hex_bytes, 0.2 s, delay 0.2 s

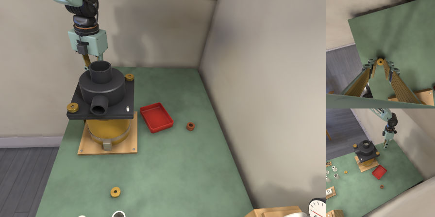R -262 550 713, 0 100 0, 96 0 -29, 27. Camera 581, 7 70 71, 100 -9 0

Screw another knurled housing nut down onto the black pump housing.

7F380B6998007FE672FFF
